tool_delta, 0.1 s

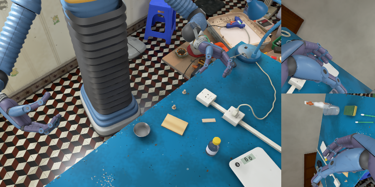R -258 551 382, 95 -28 15, 31 71 -63, 56, tips 15 5 144, 23 76 142, 6 76 142, -10 77 137. L 287 666 639, -18 15 -97, -98 6 19, 76, tips 15 4 142, 23 -87 142, 6 -86 142, -10 -88 137. Camera 916, 0 79 62, 100 0 0

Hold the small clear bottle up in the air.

R500500500502502518499t500500500i500501500m500500500r500500500 L477496530497496501499t500500500i500500500m500499500r500500500
